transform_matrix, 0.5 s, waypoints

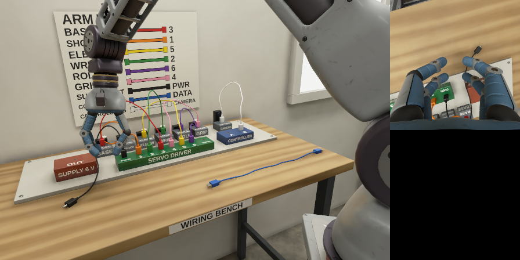R 847 -177 122, 0 23 -97, 90 43 10, 29, tips 18 -22 147, 18 22 147, -18 22 147, -18 -22 146. Camera 481 345 376, 24 -91 -34, -97 -24 -4
matrix: -0.446 0.895 0.003 0.847 0.872 0.434 0.227 -0.177 0.202 0.103 -0.974 0.122; gripper: 0.029; thumb: 0.018 -0.022 0.147; index: 0.018 0.022 0.147; middle: -0.018 0.022 0.147; ring: -0.018 -0.022 0.146

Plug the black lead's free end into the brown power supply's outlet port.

matrix: -0.165 0.986 -0.024 0.896 0.736 0.139 0.662 -0.141 0.656 0.091 -0.749 0.125; gripper: 0.030; thumb: 0.018 -0.023 0.147; index: 0.018 0.023 0.147; middle: -0.018 0.023 0.147; ring: -0.018 -0.022 0.147
